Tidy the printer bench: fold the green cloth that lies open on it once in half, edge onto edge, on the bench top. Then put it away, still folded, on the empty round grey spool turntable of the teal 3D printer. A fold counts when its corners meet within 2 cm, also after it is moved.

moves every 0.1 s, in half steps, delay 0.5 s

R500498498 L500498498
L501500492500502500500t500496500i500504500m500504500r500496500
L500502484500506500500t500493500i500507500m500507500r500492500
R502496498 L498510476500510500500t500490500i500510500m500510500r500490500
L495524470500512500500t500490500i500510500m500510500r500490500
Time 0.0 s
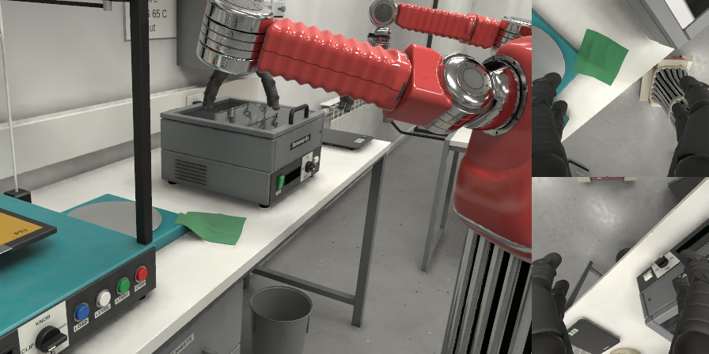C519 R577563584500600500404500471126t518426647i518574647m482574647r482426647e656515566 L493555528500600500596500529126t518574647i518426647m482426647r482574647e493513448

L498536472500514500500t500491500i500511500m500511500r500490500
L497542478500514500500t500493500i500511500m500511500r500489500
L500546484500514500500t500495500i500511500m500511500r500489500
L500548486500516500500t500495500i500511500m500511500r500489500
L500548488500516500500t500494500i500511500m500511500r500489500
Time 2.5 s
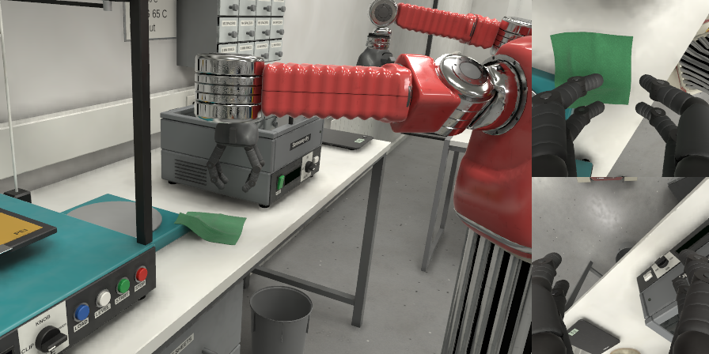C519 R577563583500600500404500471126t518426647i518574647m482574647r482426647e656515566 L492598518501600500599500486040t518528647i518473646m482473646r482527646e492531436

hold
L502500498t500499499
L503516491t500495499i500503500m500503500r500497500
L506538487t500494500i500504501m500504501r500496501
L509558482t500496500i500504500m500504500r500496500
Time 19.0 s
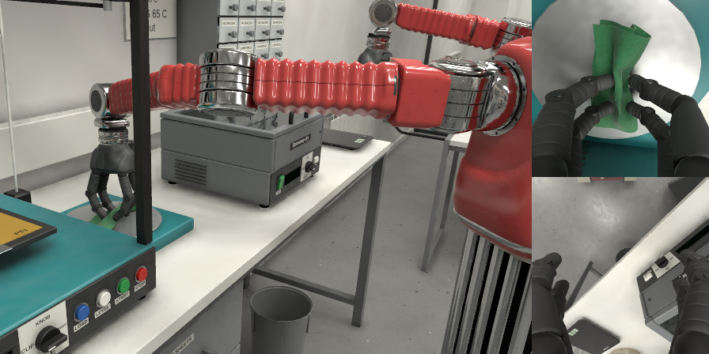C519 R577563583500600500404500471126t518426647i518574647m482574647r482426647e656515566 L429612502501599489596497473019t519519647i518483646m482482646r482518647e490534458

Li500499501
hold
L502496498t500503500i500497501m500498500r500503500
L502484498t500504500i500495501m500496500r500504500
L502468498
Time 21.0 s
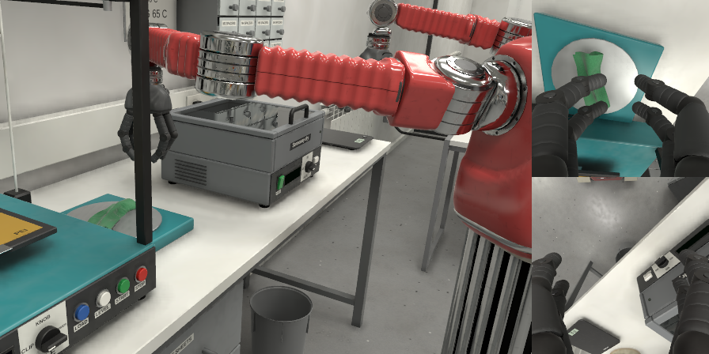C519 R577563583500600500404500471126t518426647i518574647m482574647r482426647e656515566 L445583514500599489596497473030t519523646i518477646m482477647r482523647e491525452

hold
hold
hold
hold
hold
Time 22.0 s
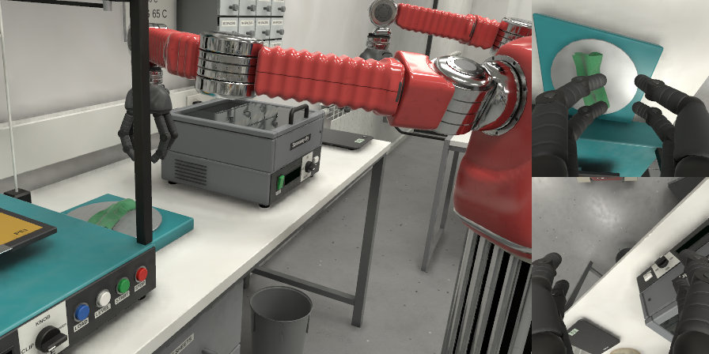C519 R577563583500600500404500471126t518426647i518574647m482574647r482426647e656515566 L445583514501599489596497473030t519523646i518477646m482477647r482523647e491525452

hold
hold
hold
hold
hold
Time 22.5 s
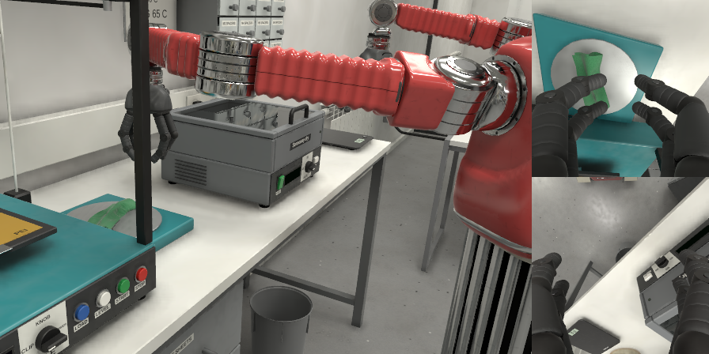C519 R577563583500600500404500471126t518426647i518574647m482574647r482426647e656515566 L445583514501599489596497473030t519523646i518477646m482477647r482523647e491525452

done
